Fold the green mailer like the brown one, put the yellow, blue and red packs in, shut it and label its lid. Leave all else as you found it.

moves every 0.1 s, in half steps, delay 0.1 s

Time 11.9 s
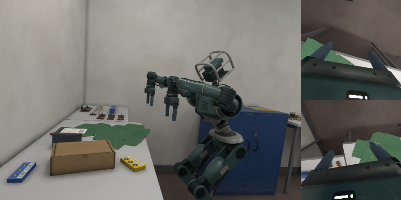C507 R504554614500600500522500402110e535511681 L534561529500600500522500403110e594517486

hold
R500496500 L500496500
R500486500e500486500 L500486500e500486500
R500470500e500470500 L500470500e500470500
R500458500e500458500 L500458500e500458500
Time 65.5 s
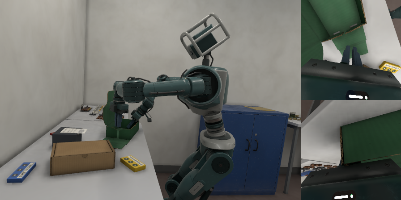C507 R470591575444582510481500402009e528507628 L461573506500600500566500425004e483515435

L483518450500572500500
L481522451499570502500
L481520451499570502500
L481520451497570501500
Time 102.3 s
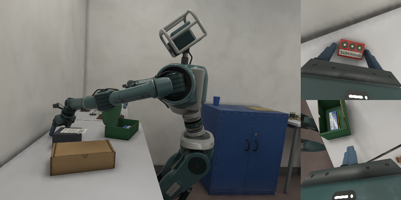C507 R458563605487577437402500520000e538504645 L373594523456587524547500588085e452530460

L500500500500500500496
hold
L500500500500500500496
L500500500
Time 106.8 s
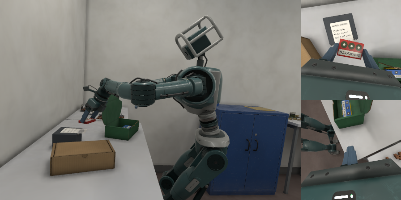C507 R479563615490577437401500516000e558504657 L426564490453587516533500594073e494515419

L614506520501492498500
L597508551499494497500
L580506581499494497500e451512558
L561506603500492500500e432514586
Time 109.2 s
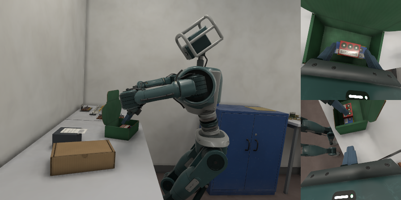C507 R478564600490578439402500517000e553504656 L466575549451586510521500598087e477528470

R489510397504502500500e442482476 L501460412504544509500
R491516398507504499500 L492474387505556512496
R492524408 L481482386507560513500e562470306
R493516444503502499500 L471484388508562511496e592460309
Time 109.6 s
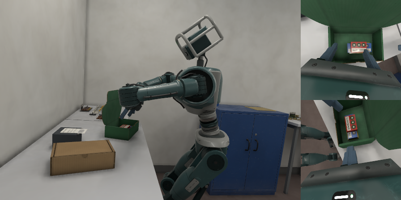C507 R476567578489581443402500519000e541501651 L466565534451583526547500588079e480522446

L468486390509560509500e610460339
R500500500 L461486407509552509496e601464382
L453488426509546509500e576468425
L447490438508542506496e549482458
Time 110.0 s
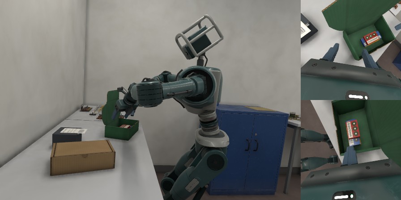C507 R476569571489582444402500520000e536499648 L460562511462578550579499561071e501513412

L438488451509542505500
L431488464509542505496
L425492474509542505500
L420494489507544504496
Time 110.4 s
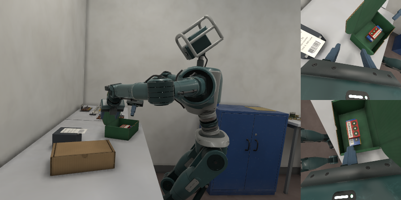C507 R476569571489582444402500520000e536500648 L447560500477573564594499534063e507512407

L413496502509548505500
L422500520510548503496
L440508541511548501500
L458512550509544500500
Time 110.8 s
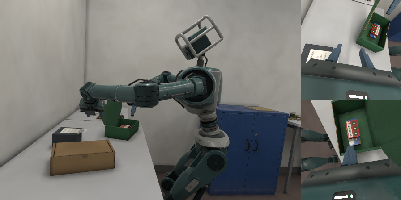C507 R476569571489582444402500520000e536500648 L430559500500568573600499500055e494517420

L476508533506528501500
L490502511
L498500499
hold
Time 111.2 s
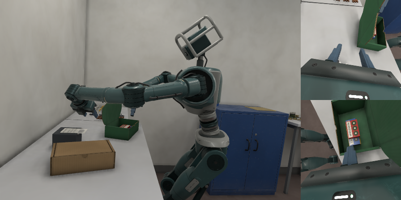C507 R475569571489582444402500520000e536500648 L425561507517564575598500478055e484520435

L498500499500500500500
L498500499
hold
hold
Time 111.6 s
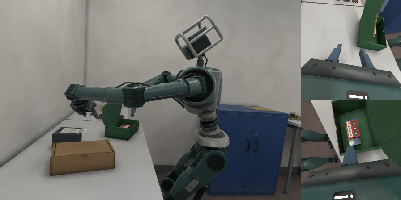C507 R476569571489582444402500520000e536500648 L424561507516564575598500479055e484520435

hold
hold
L498500499
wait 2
R497516501 L510500528
R497532501500502500500 L520502551
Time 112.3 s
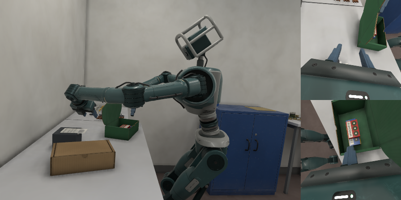C507 R476569571489582444402500520000e536500648 L424561507516564575598500479055e484520436

R499538502 L517502541
R499534502 L509500514499500502500
R500520500 L523498494502500513500
R500518500 L546498490505500521500
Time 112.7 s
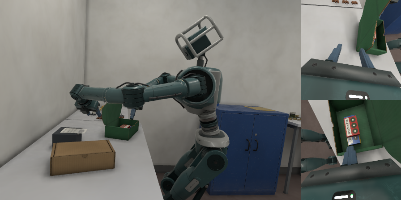C507 R475575571488582444402500521000e535503647 L427561514516564575598501479055e483520436

L560500498505500521500
L561500509505500516497
L555496529502500505500
L546492542500500496491
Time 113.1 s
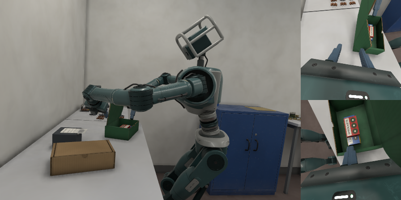C507 R475575571488582444402500521000e535503647 L438561513506564577597516479054e492521423

L535490550499502488500
L527490551499502486500
L518492548
L510494541499500497482
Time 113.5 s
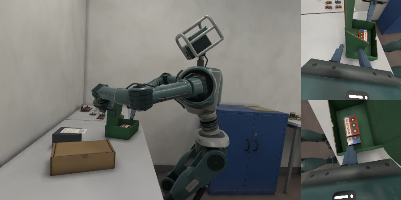C507 R475575572488582444402500521000e535503647 L446559523510564576597510479045e490520425

L500494534
L495494527501500498464
L490496519
R500510504 L489498517
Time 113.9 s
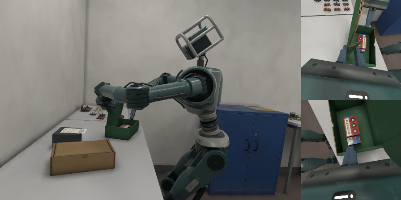C507 R475575571488582443402500521000e535503647 L447557530511564576597509479020e487520429

R500472521 L492498511500500500500
R501432546
R499418579e558474528
R494436601e553484524
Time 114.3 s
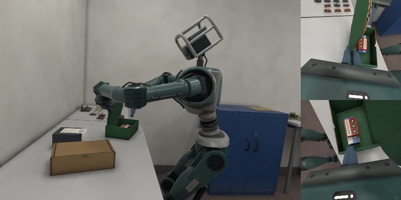C507 R475569576488582444402500521000e539501650 L446557532511564576597508478006e486520431

R460456601e519492508
R425468582e471500487
R398478543e428500464
R393486505e415498451
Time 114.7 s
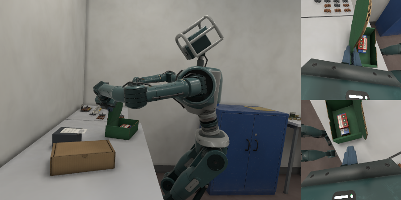C507 R467558596488582444402500521000e543499651 L446557532511564576597508479006e486519431

R439494465
R494498443
R535502446
R550504456
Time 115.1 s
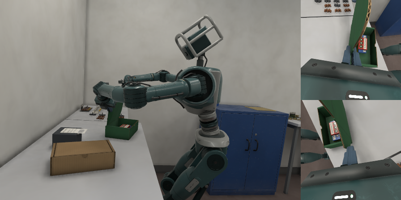C507 R454556592489582444402501521000e531498644 L445557532511564576597508479006e486520431

R544506451
R533504438
R527502433
R529502436e491482491 L501502503501496503500
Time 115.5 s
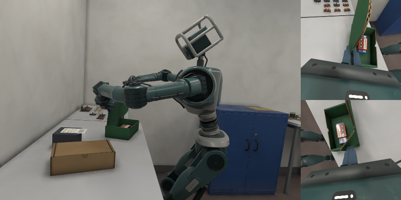C507 R463556581488582444402500521000e534497646 L446557532512564576597508478006e486520431

R531510458e499490497 L510504498504496518500
R529518479 L522506496509498534500
R530524491 L529510493512498542500
R529528493 L531514494511498544500e534498452
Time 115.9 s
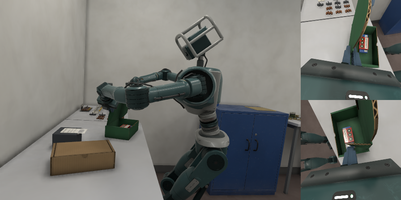C507 R469558572488582444402500521000e534495646 L448557531503563578595521479006e489520427

R526532493 L531518494511498544500
R523534494 L531522494511500544500
R521534495 L528524494512500542500
R518532496 L525524495511500540500
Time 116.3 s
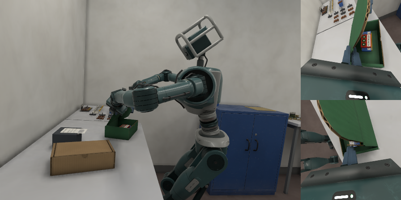C507 R475565571488582444402500521000e536497648 L454560530482555582583553482006e496520418

R514530496 L521524495509500534500
R508526498 L518520496507500529500
R505516498 L512514499505500516500
L504508500502500505500
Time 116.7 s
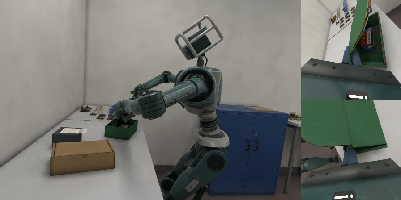C507 R478571570488582444402500521000e536500648 L459564529469543585565575486006e502526413

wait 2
R498500499
hold
R498500499
R496500498
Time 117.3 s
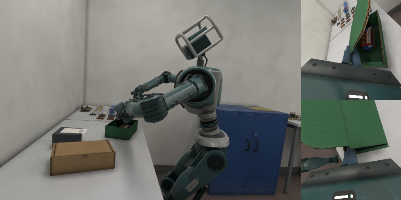C507 R478572570488582444402500521000e536500648 L459564529468542585563577486006e503527413

hold
hold
R500500500
hold
R501482519500498500500
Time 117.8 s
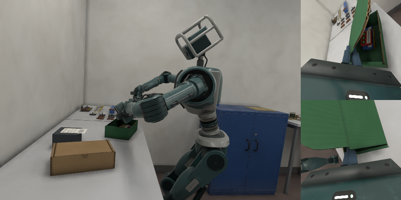C507 R478572570488582444402500521000e536500648 L459565529468542585563577486006e503527413

R507448551500494500500
R511412556500492500500e553474524
R518388525e543458514
R515386476500498500500
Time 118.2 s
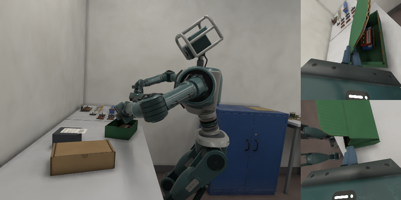C507 R479559579490582444402500517000e543498651 L459565529468542585563577486006e503527413

R507402431
R497430399
R489460379e427454446
R485482370e417456431
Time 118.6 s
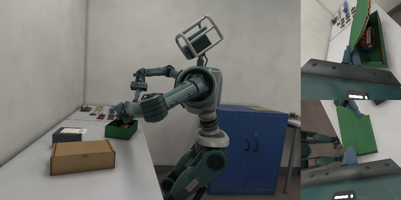C507 R481540563490582444401500517000e540488648 L459565529468542585563577486006e503527413

R484496367e415466421
R482516384e425480424
R482546418e440500439
R493562453e461514463
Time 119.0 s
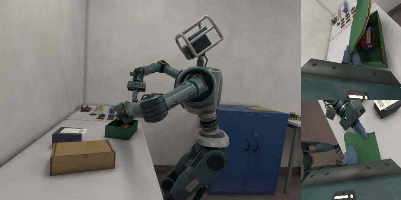C507 R478541537491582444401500517000e523480632 L460565529468542585563577486006e503527413

R516562479e482514486
R530558491e493510496
R530558495e493510496
R514558499502504505500e491496486
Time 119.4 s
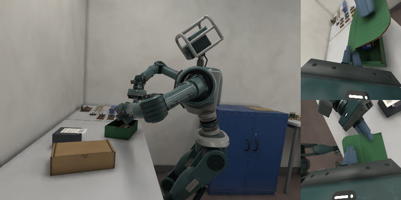C507 R480553533489582444402499517000e518482626 L460566529469543585562577484006e503527413

R489556503504514518500
R468546508506518523500e488446446
R460530511506516523500e488472462
R465524511504514518500e488516493 L504496502507500504500
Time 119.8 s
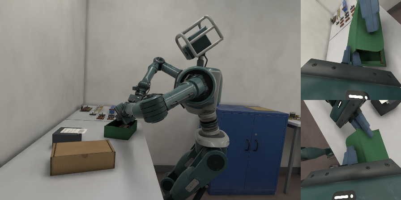C507 R477562533473580447405485526000e516476620 L459566529468543584562577485006e503527413

R487528507 L511506501509502518500
R505534503 L518516500511502531500
R513536500502502501500 L521522500511502535500
R516532499 L519524499511502535500
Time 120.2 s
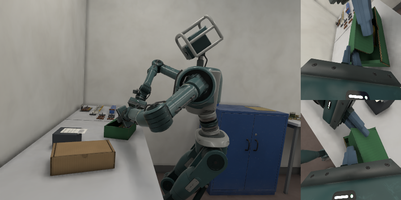C507 R476567533466579449407480530000e514480620 L461568529461533586549586489006e508535413

R514528499 L514524499510502532500
R509522500 L511522497507502526500
R504512500 L506516497504500514500
L504510497503500506500
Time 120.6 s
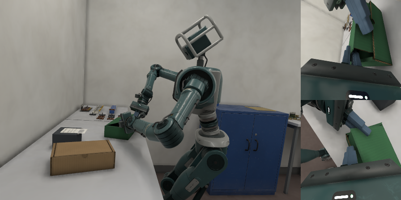C507 R479572533466579450407479531000e512489622 L463572528456520588530595493006e518548413

R500502500
hold
hold
R506492501501496494500e501464485
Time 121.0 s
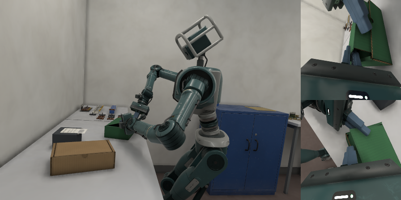C507 R479573533465579449407479531000e512490623 L463572528456519588528596493006e520550414

R511484501499492488500e504432471
R512478502499490486500e509422466
R510478503498490487500e510436472
R507478504498492487500e512460486
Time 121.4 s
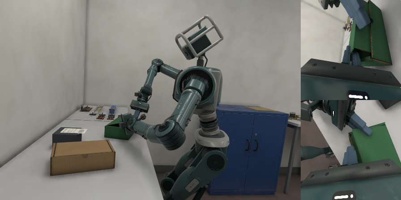C507 R481569533475581447404487526000e513479618 L463572528456519588528596493006e520550414

R499474506498492487500e513510527
R483464516498488483500e515562567
R463470528497488485500
R443492535496492491500
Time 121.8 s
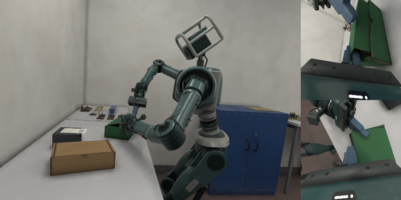C507 R479563536487582444402498519000e516480623 L463573528456519588528596493006e520550414

R444514529
R467526514
R491524504 L498500499503500499510
R500514500 L498500499503500499509
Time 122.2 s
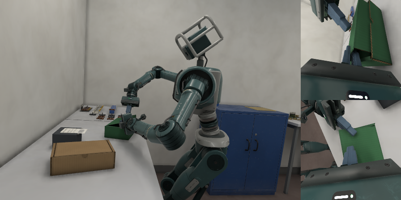C507 R470566540491582443401500516000e516492628 L463573528456519588528596493006e520550414

R500504500
hold
L501498503493502496510
L500500504479506489500
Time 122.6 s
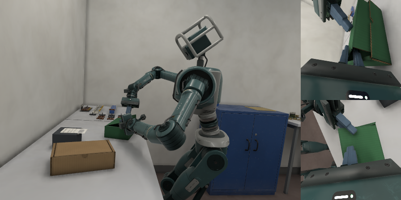C507 R470567541490582443401500517000e515492628 L463573528456520588529595493015e520550414

L499504506466510482519e428422498
L498510504458510478500
L504512497459510478500e443436513
L509498480475506487500e480454494
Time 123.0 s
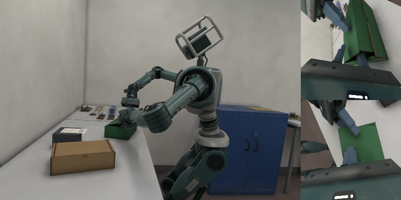C507 R470567541490582443401500517000e515492628 L463573529466546582540586468035e507536414

L515478467
L515470458
R500504500 L512472456
R503512506 L500480448
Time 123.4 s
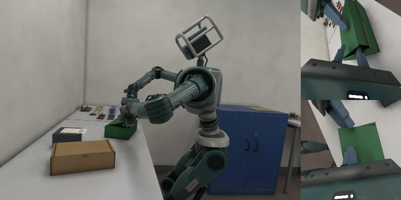C507 R470567541490582443401500517000e515492628 L466569522470553579543582461036e507527410

R506520510 L490482443500498500489
R507524513 L482480441502492505500
R506526510 L476474447503486511500
R506526506 L462478457504478514500
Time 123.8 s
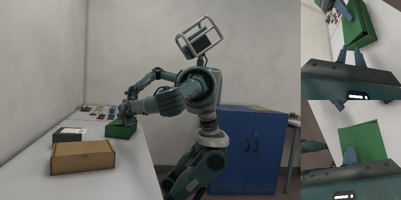C507 R471570542490582443401500517000e516494629 L464565509465552578542583464025e515519403

R504528502 L447486467505474516500
R500526500 L438496481506472519500
R500524500 L436500489506472519500e503558511
R500516500 L443500492506472519500e506570514
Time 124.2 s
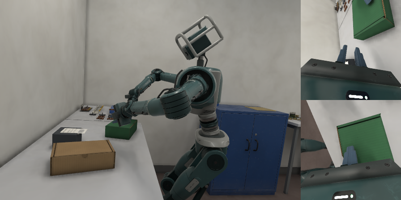C507 R472576543490582443401500517000e515497629 L453562503445543571537589474025e520520401

L451500494505474516500e514584521
L454498496505478516500e529608531
R501502503 L455502492505476516500e548636550
R502490505 L452504484506472519500e566656576
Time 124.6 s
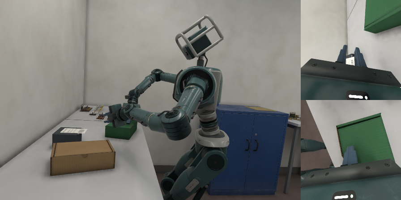C507 R472576543490581443401500517000e515497629 L442562502429533562529594483025e522538405

R501476507 L452506479505470521500e578660609
R501466507 L460508472505470521500e592648639
R501468507 L471512464508470520500e596622657
R500470509503500499500 L479516459507468522500e589590660
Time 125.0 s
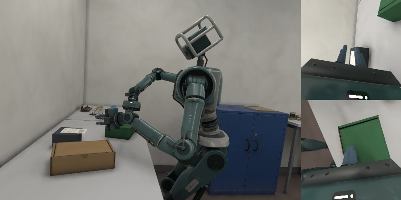C507 R472571544490582443401500517000e517495630 L434564497414520546519598492025e538570427

R497474523518500496500 L484518453507464524500e585562665
R491478543538500493500 L491522443508458527500e577536663
R486480556550500490500 L499518454505466521500e553514614
R484480560555500491500 L501508480502484510500
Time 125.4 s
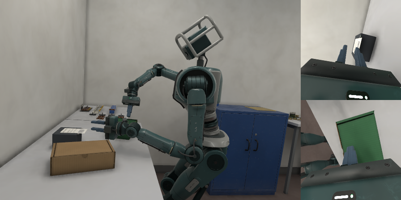C507 R471566551493591459401500517000e517487628 L431570486403503522503600500025e555584460

R484480560553500490500
R483480557552500491500e485452438
R489484542537500495500e489466451 L499496502
R495492518518500496500
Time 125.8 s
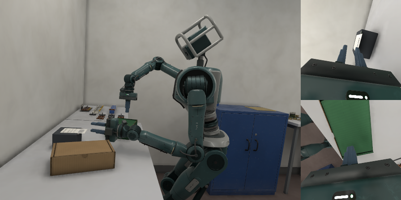C507 R467562563499600495401500517000e514475616 L431570485402501519500600500025e558584466

R499498506505500498500
hold
hold
hold
hold
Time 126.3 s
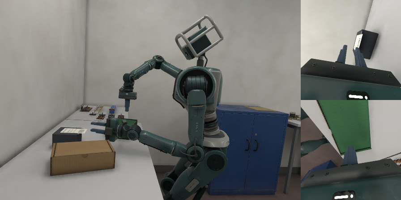C507 R467561564500600500401500517000e514473613 L431569485402500519500600500025e558584466

L492524502
L483546507e491500509
L470542509e479502518
L463522510
